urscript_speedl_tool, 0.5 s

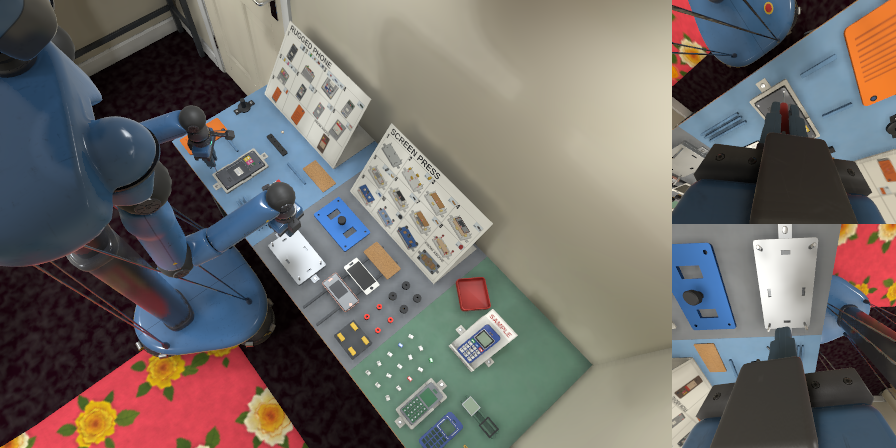R -140 1269 531, 0 100 -1, -68 -1 -73, 0. L -409 1306 798, 0 100 0, 7 1 100, 13. Base. Camera 1407, 0 92 40, 100 0 0

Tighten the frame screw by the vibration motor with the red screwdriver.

speedl(in_tool([0.000, 0.000, 0.000, 0.00, 0.00, 0.00]), a=5) # right
rq_move(254) # right
speedl(in_tool([0.002, -0.001, 0.009, 0.00, 0.00, 0.00]), a=5) # left
rq_move(254) # left
set_base([0.000, 0.000, 0.000])
